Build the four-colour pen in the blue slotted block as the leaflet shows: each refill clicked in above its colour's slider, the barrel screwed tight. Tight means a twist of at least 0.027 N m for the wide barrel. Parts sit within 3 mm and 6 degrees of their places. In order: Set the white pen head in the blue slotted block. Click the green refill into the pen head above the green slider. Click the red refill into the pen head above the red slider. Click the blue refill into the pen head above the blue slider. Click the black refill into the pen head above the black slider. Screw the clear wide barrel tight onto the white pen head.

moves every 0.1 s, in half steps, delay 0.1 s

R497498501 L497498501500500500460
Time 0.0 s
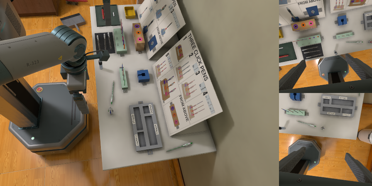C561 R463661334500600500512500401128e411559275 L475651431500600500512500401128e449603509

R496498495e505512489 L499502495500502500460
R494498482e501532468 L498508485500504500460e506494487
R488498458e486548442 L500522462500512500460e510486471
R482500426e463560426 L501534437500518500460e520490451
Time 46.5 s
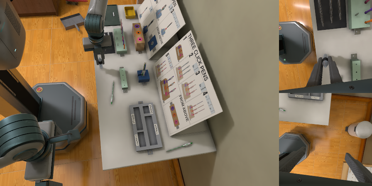C561 R451660276500600500512500401128e373596241 L463715412500600500598500521017e460637496

L514372499500492500500
L534370495500482500500
L554376488500470500500
L570396484502460501500
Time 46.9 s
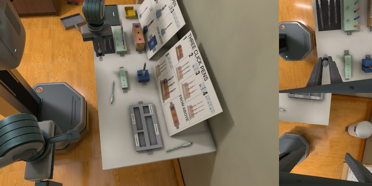C561 R450660276500600500512500401128e373596241 L465696411500600500597500526017e460624496

L583420483500454500500
L589448481500452500500
L590474482501450498500e508480460
L590488482501450498500
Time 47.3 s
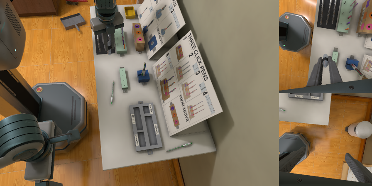C561 R451660276500600500512500401128e373596241 L479681408499600500587501549017e460616491

L590496482499450497500
L590498482499450497500
L590500482499450497500
L591502481499450497500
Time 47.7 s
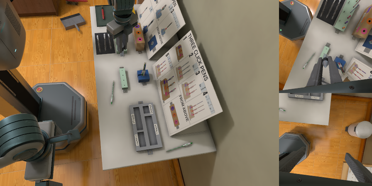C561 R450660276500600500512500401128e373596241 L494680405499600500570501572017e462614484

L591502481499450497500
L590500482500450496500
L589500481502450497500
L575502485502458497500
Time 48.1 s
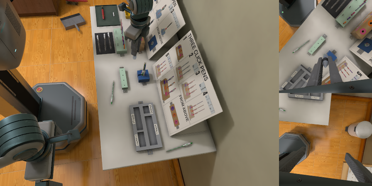C561 R451660276500600500512500401128e373596241 L510680402499600500546501589017e464615474

L556506489501470498500
L531506495499482497500
L513504501
hold
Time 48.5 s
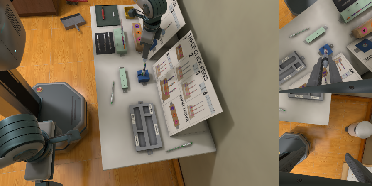C561 R451661276500600500512500401128e373596241 L521681399499600500527500596017e465616464

hold
hold
hold
hold
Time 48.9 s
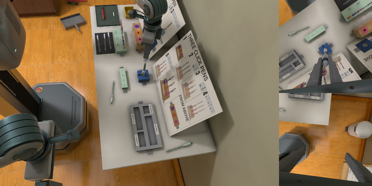C561 R450660276500600500512500401128e373596241 L521681400500600500525500597017e465617464

L497506501
L497516501
L497528501
L499536502
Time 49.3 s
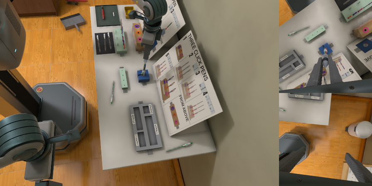C561 R450660276500600500512500401128e373596241 L521683399500600500525500597017e465617464

L499550502
L499562502
L497568501
L497566501
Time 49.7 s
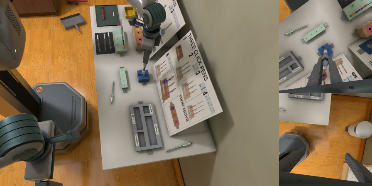C561 R450660276500600500512500401128e373596241 L522692399500600500525500597017e466622464

L496552502
L496536502
L496518502
hold
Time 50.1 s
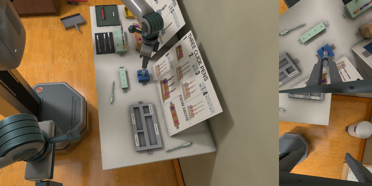C561 R451660276500600500512500401128e373596241 L522701399500600500525500597017e466627464

hold
L497504501500500500500
hold
hold
L499504502500544500500
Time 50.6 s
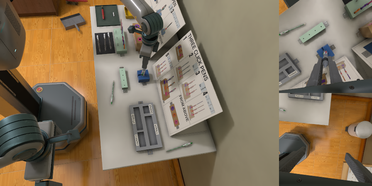C561 R450660276500600500512500401128e373596241 L522701399500600500525500597017e466628464

L499504502500590500500
L499504502500626500500
L496504502500636500500
L496504502500640500500
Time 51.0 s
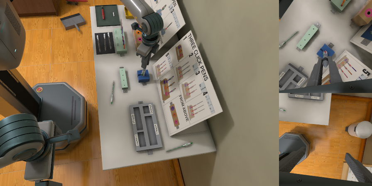C561 R450660276500600500512500401128e373596241 L522701399500600500560500580017e466628464

L496504502500640500500
L498504503500640500500
L498504503500640500500
L498504503500640500500
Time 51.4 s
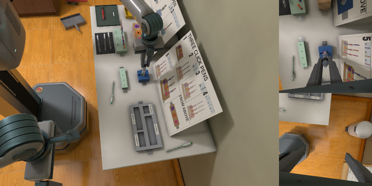C561 R450660276500600500512500401128e373596241 L521701399500600500599500512017e466629465

L499504502500640500500
L499504502500640500500
L499504502500640500500
L499504502501640498500
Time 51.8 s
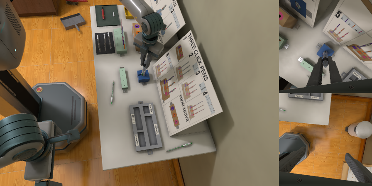C561 R450660276500600500512500401128e373596241 L522701399500600500577500436017e466630465

L496504502501640498500
L496504502500640500500
L496504502500640500500
L499504502500640500500
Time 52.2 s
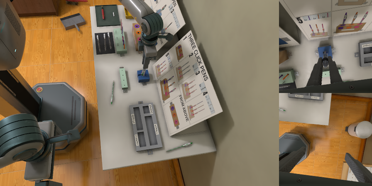C561 R450660276500600500512500401128e373596241 L521701399500600500507500400017e466631465

L499504502500632500500
L499504502500596500500
hold
hold
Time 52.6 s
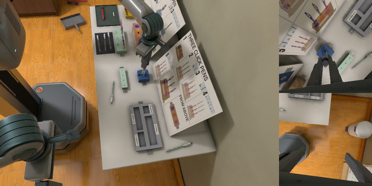C561 R450660276500600500512500401128e373596241 L522701399500600500437500422017e467632464

hold
hold
L496504502500500500510
L496504502500500500508
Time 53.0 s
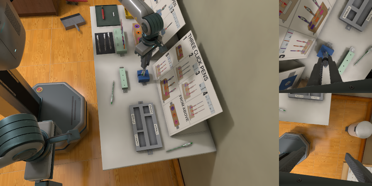C561 R450660276500600500512500401128e373596241 L522701399500600500431500427017e467632464

hold
hold
L497496501500492500500
L497496501500454500500
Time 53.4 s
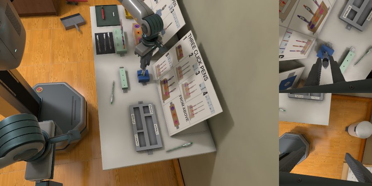C561 R451660276500600500512500401128e373596241 L522702399500600500431500427025e466632465

L497496501500410500500
L499498502498376499500
L499498502498362499500
L498498503500358500500
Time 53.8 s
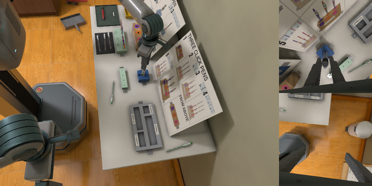C561 R450660276500600500512500401128e373596241 L522701399500600500466500406025e467632464

L496496502500356500500
L496496502500356500500
L497496501500358500500e500492493
L497498501500358500500
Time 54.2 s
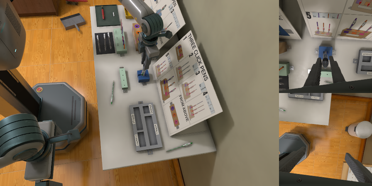C561 R450660276500600500512500401128e373596241 L522701399500600500546500411025e466631465

L497498501500358500500
L497498501500358500500
L499496502498358499500
L499496502498358499500
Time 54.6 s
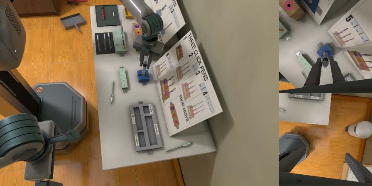C561 R450660276500600500512500401128e373596241 L521701399500600500597500474025e466630464

L498496503500356500500
L496498502500356500500
L496498502500356500500
L497498501500358500500
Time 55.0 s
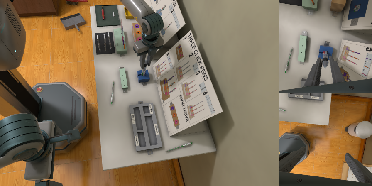C561 R450660276500600500512500401128e373596241 L522701399500600500584500555025e466629465

L498498503500358500500
L497498501500358500500
L496498502500358500500
L497496501500358500500
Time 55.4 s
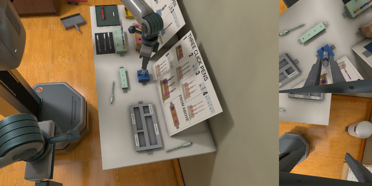C561 R450660276500600500512500401128e373596241 L522701399500600500516500599025e466628465

L498496503500356500500
L499496502500356500500
L497498501500356500500
L497498501500358500500e500486488
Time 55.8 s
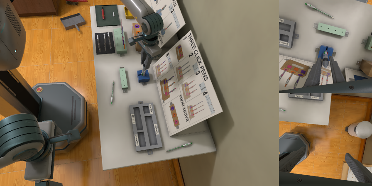C561 R450660276500600500512500401128e373596241 L522701399500600500438500578025e466627464

L496498502500366500500
L498496503500404500500
L496498502500448500500
hold
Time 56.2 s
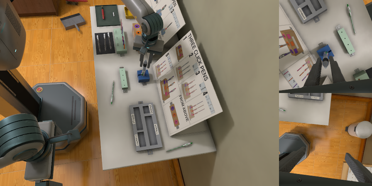C561 R450660276500600500512500401128e373596241 L522701399500600500401500513025e466624464

L497498501
hold
L499496502500500500489
hold
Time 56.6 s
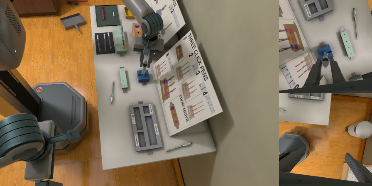C561 R450660276500600500512500401128e373596241 L522701399500600500400500505025e466624464

hold
L496498502500500500494
L496498502500508500500
L496498502500548500500
